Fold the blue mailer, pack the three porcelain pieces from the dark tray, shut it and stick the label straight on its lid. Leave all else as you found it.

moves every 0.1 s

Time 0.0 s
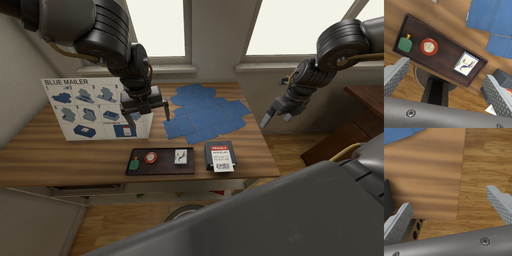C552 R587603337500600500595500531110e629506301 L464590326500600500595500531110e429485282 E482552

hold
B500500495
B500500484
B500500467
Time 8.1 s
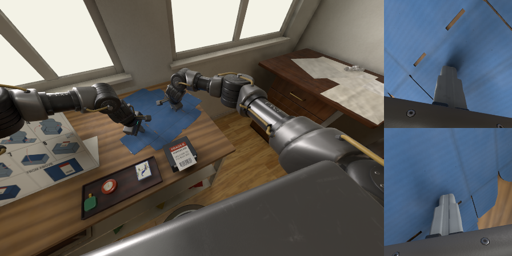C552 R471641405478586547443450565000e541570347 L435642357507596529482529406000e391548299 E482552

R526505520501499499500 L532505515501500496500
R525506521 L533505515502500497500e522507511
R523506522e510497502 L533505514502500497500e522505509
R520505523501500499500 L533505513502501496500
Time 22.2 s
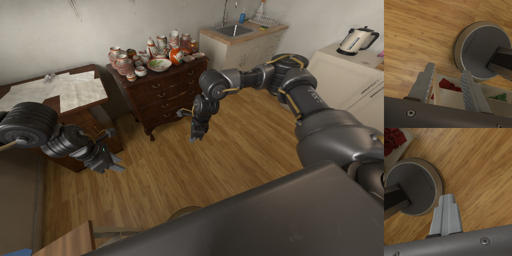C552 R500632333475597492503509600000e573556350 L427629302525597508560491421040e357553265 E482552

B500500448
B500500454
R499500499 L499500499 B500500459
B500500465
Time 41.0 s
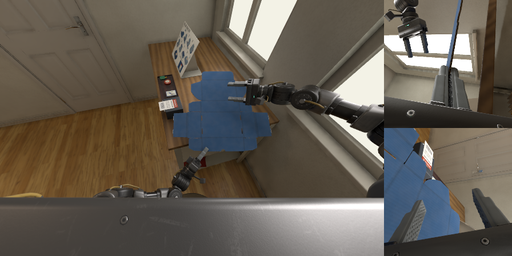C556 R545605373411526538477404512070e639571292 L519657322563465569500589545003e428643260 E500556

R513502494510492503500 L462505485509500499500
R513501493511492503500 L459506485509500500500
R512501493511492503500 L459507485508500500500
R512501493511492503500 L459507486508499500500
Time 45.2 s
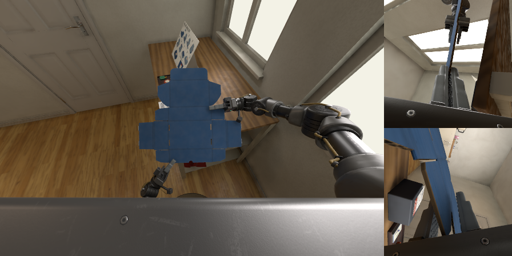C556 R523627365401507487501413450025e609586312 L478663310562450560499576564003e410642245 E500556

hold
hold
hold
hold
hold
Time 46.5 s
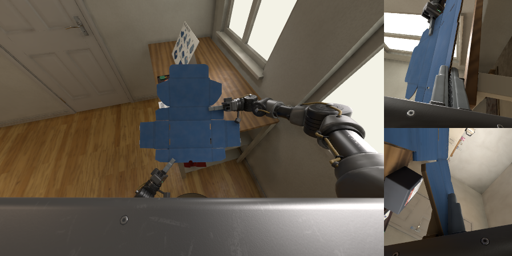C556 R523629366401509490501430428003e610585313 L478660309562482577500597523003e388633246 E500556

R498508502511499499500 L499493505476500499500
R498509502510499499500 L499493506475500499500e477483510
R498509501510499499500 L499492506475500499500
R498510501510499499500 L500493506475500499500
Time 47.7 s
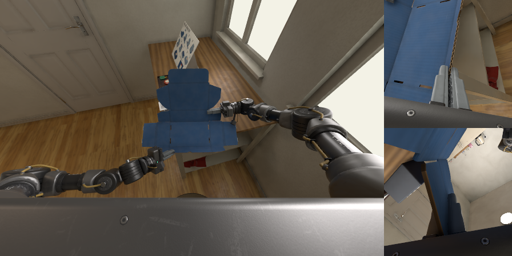C556 R522639370401512493501457410003e602591314 L477653317563553557501572431003e369610269 E500556

R497510503506499500500 L501495514476500499500e496456554
R497511503506499500500 L500497516475500499500e502455554
R498511503505500500500 L500500517475500499500
R497511503504500500500 L500501519475501500500
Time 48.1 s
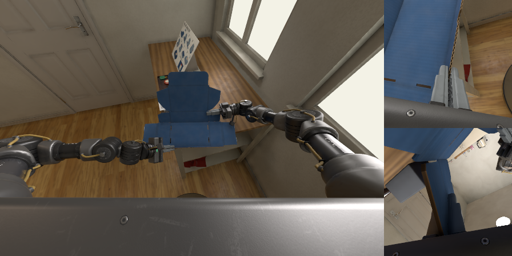C556 R522643371401512494501463407003e598594314 L476653322563568537502547412003e368594289 E500556

R497510503503499499500 L500501518475500500500
R497510503503499499500 L500500518475500500500
R497510503504499499500 L500500518475500500500
R498510504 L500500518475500500500
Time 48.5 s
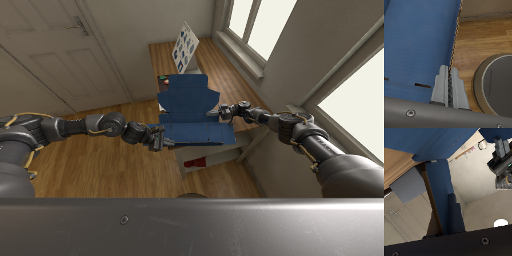C556 R521647373401512494501467406003e593598314 L476653328563576513501516401003e373583301 E500556

R497510504503499499500 L501501517475500500500
R498510503 L501503517475500500500
R498508503502500499500 L501503516477500500500
R498505502 L501503511485500500500
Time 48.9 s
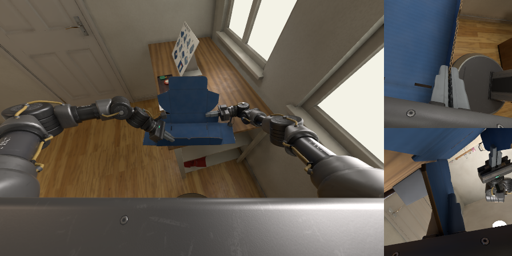C556 R521650375401513495501469405003e587601314 L475654334563577489501485401003e381580310 E500556

L501503506493499500500
hold
hold
R499503501501499499500 L501504506491500500500
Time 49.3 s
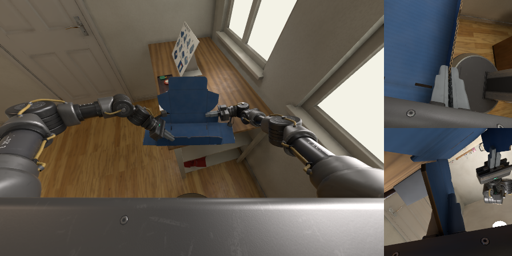C556 R521650375401513495501469405003e586602314 L475654335563576487501482402003e383580311 E500556

R498506502 L501506512482500500500
R498507503502500499500 L501508515475500500500
R498504503502500499500e489504499 L501509514475500500500
R499502502e494502500 L501510512476500500500
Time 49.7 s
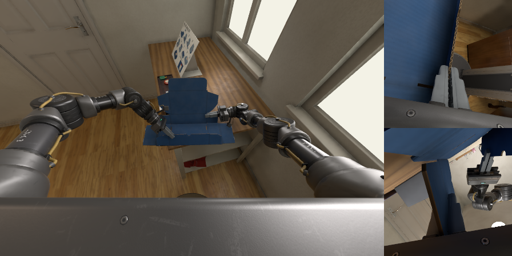C556 R521652375401513495502471404003e581604313 L475655339564567463501451413003e394580318 E500556

R499500501502500499500 L501509510478500500500
L502507507486500500500
R500500501 L502505503496500501522
L502502496510501501500
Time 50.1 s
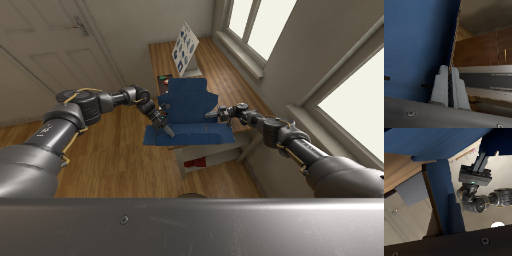C556 R520652375401513495501471404003e581604313 L475657341564561453501438421011e408580323 E500556

L501500490521501501500e454500482
L500495489529500501500
R500500499502500500500 L499492489531499500500
R500500497505500500500 L497490488530499500500
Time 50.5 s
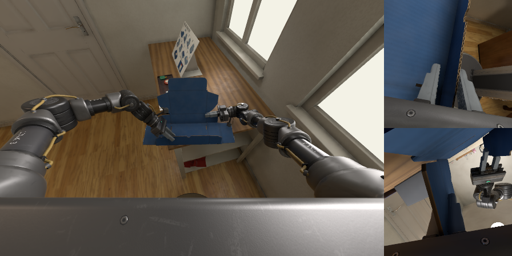C556 R521652375401513495501473404003e582604313 L475655337563574478501471404025e390580315 E500556

R500501495509500500500 L494487486530500500500
R501500494511499499500 L489483483530500500500
R501500494512499499500 L484480480529500500500
R501499494512499499500 L481478478529500500500
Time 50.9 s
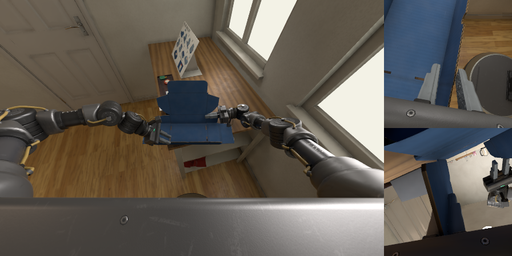C556 R520652373401513497501486401003e587603312 L470649330563577509501510401025e373579303 E500556

R500500494512500499500 L480478482528500500475
R500500494511500499500 L477486504520501497500e471496467
R501500495511500499500 L473496530511502494500e481494478
R501501497507499499500 L470503549505503492500
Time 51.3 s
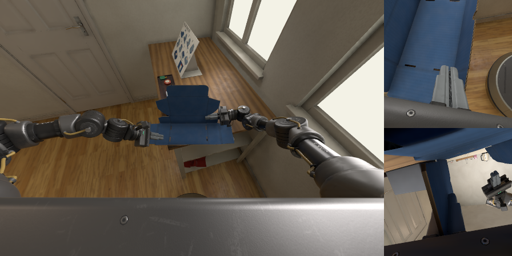C556 R520651371401513499501500400003e592602312 L461644334567570526501534406000e361577291 E500556

L470504552504503492500
L470503551504503492500
L470503549504503492500
R500500500501500499500 L472503550504503492500
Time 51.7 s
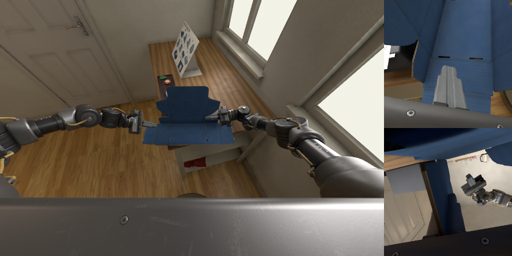C556 R521652371401513499501501400003e592602312 L450645354575561526501538408000e361577290 E500556

L477506551505502493500
L491511553506501496500
L503516550506500498500
L508512533
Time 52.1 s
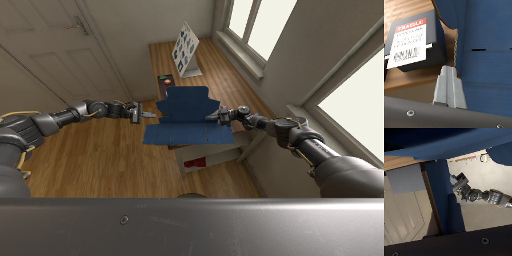C556 R521652370401513499501501400003e592601312 L447650373579555528501545410000e369582298 E500556

L505506514
hold
hold
hold
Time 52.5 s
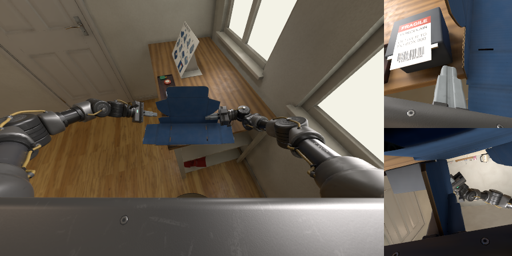C556 R521651371401513499501501400003e592601312 L447651375579555529501545411000e372583301 E500556

L500500500
hold
R501501500
R501501500
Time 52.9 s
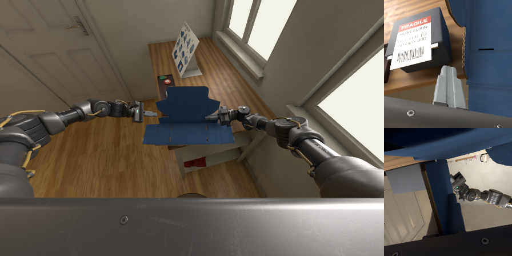C556 R521652371401513499501501400003e592602312 L447651375578555529502545411000e372583300 E500556

hold
R500501500
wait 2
L513506503501499503500e507500506
L525511505503498505500e513503511
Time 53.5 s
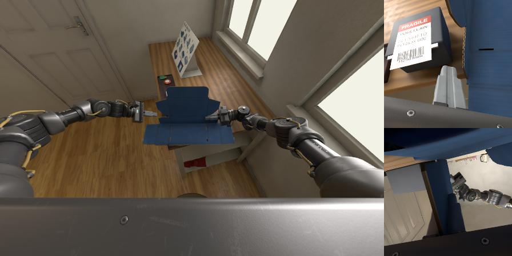C556 R521652371401513499501501400003e592602312 L448651375578556529501545411000e373583301 E500556

L527512499507497507500e508506505
L517509489511496508500e495507492
L506504478512494510500e484505482
L503501473511492513500
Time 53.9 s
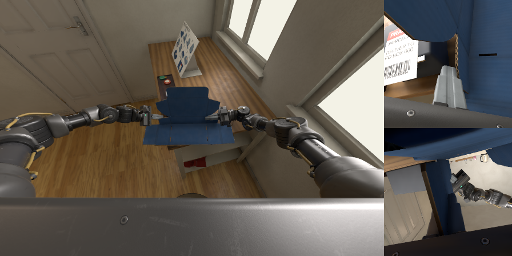C556 R521652370401513499502501400003e592602311 L456655372570559540500556417000e372585299 E500556

L506500472505489516500
L512501474500487518500
L519501478494487518500
L523501482492488518500
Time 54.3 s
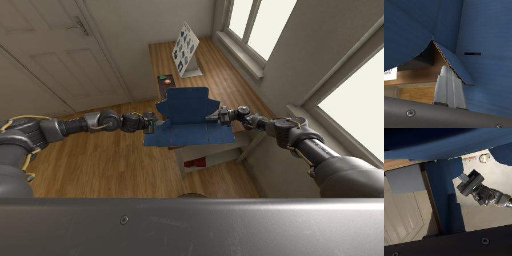C556 R521652370401513498502501400003e592602312 L459655362548572551500558418000e372584300 E500556

L527500489492490516500
L528500495495491514500
L530500502501493510500
L530499509507495508500
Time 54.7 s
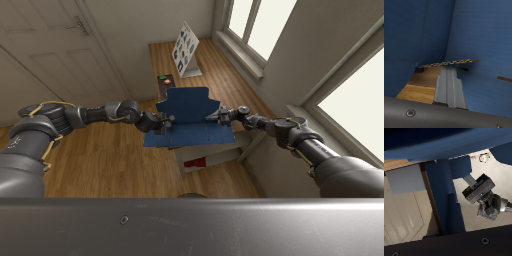C556 R521652370401513498502501400003e592602312 L469655359527581551501553415000e388583313 E500556

L529500516512497505500e533508515
L525500521515499502500e524508508
L515500516511499501500e511507503
L505500506504500500500
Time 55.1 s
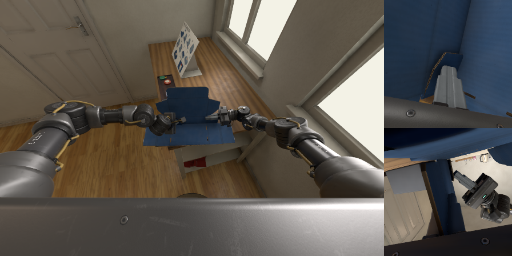C556 R521652371401513499501501400003e592602312 L478655366522573564500566425000e398586317 E500556

L495499494496501498500
L489497484488502497500
L486484475480502497500e488476504
L485469469474501498500e494461511
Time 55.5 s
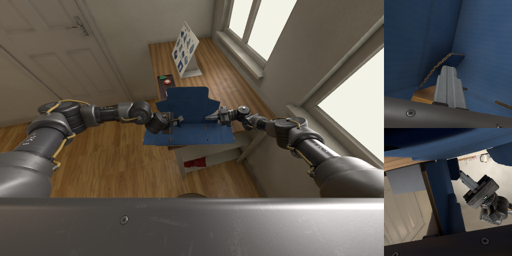C556 R521652370401513499501501400003e592602312 L476653361526580554500556417000e395583317 E500556

L482464460472500500500e494457511
L479470450473499502540e491462507
L477483438477499503540e487468502
L476494432481500503540e485473498
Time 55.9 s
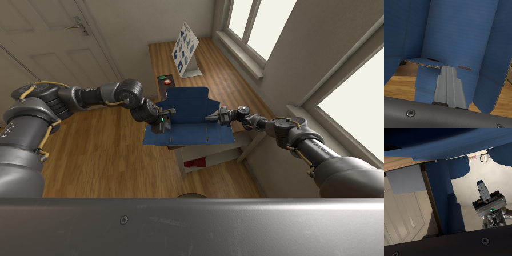C556 R520652370401513499502501400003e592602312 L468642343525594525501526403004e391569319 E500556

L475500427483500503540e484475496
L476503429484500503540e484485494
L479513438486500502537e487501491
L484525452488500502500
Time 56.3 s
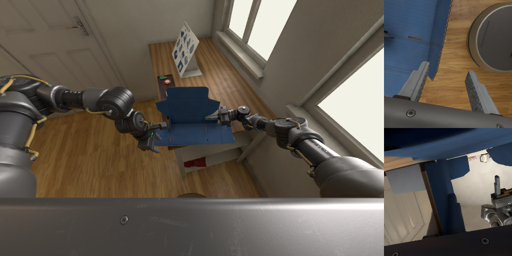C556 R521652370401513499502501400003e592602312 L460643319522597508500508400055e385563317 E500556

L491538472
L495543491
L494531511
L492514525
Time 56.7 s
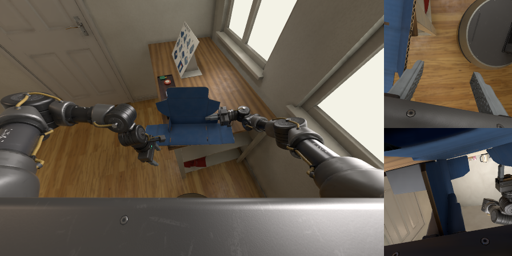C556 R521652370401513499502501400003e591602311 L456658311521598500500500400070e384574313 E500556

L495502533
L501500534
L510500533
L518501529
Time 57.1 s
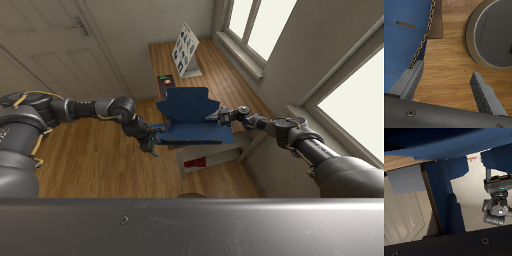C556 R521652371401514499501502400003e592602312 L456659324521598500500500400070e384573314 E500556

L527501524e528498518
L532501516
L536501507
L534500500500500500460
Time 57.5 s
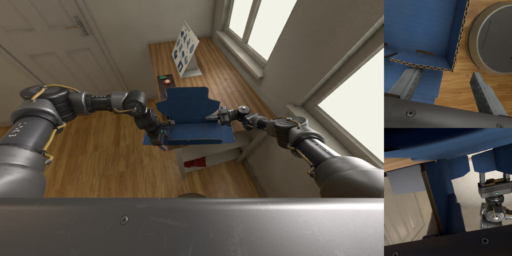C556 R521652370401513499502501400003e592601312 L467658331521598500500500400070e396572320 E500556

L525499501500500500460
L515499505500500500460
L509499509
L507500508500500499460
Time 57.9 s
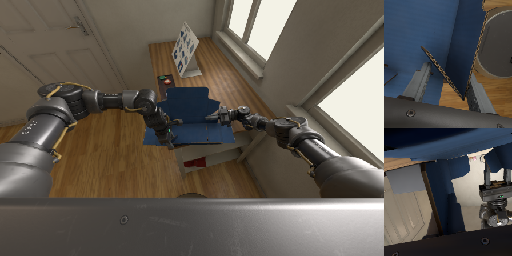C556 R521652371401513499502501400003e592602312 L474658332520598500500500400041e403573324 E500556

L505501506500500499468
hold
hold
L500500500500500500497
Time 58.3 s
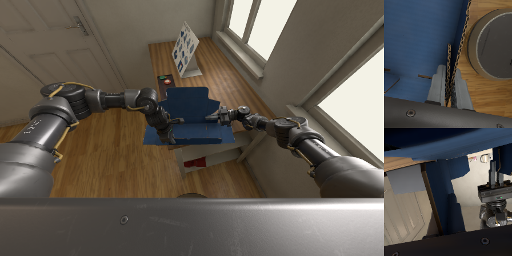C556 R521652371401513499501501400003e592601312 L476658334521598500500500400009e404573324 E500556

hold
hold
L495500501500500500540
L490499501500500500540
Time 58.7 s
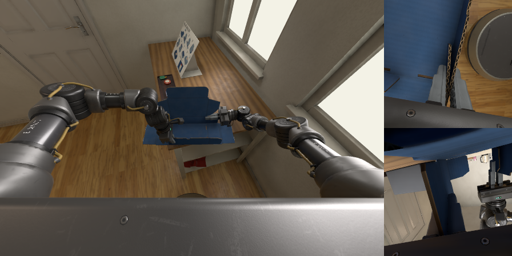C556 R520652370401513499501501400003e592601312 L475658334521598500501500400010e403573324 E500556

L484495501500500500540
L481489501500500500540
L480481502500501500539
L482475502
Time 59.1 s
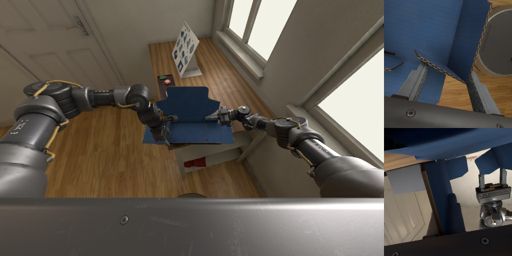C556 R521652371401513499501501400003e592602312 L468653335521598500500500400065e397570322 E500556

L485468501e486474498
L490465501500500501505e493472501
L499476508500500506500e515470511
L506493516500500511500e537475519
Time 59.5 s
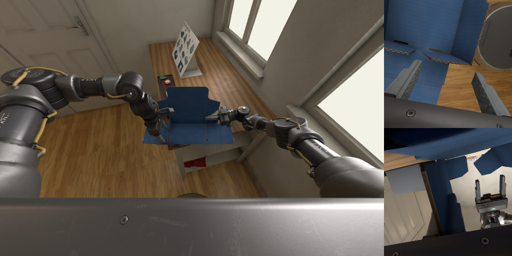C556 R521652371401513499501501400003e592602312 L465643336519598500500500400076e395560323 E500556

L508508519500500511500e539488517
L505514517e524499509
L501515514e513507504
L498511513500500500500
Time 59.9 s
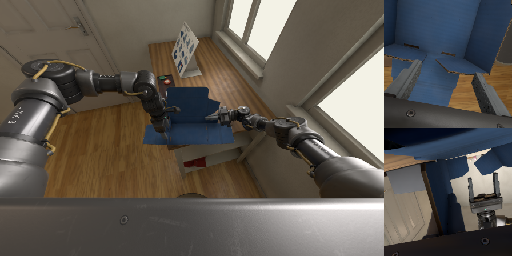C556 R521652370401513499501501400003e592602312 L466648343509600500500500400076e405558327 E500556

L498507514
L500506515
L501507515
L500508514
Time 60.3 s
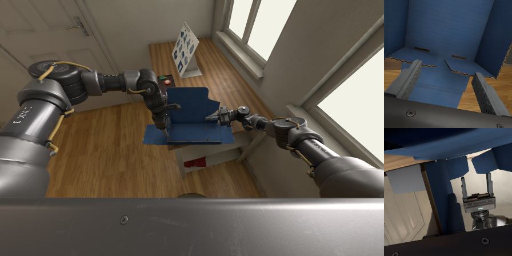C556 R520652371401513499501501400003e591602312 L466649349509600499500499400075e407559328 E500556

L499509510
L499509505
L499508501501500501481
hold
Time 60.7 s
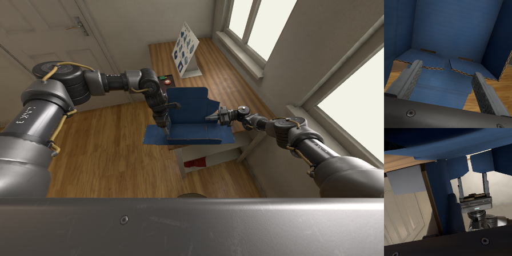C556 R521653371401514499501501400003e592602312 L467650352509600499500499400074e409560328 E500556

hold
hold
L499505497499500500500
hold
hold
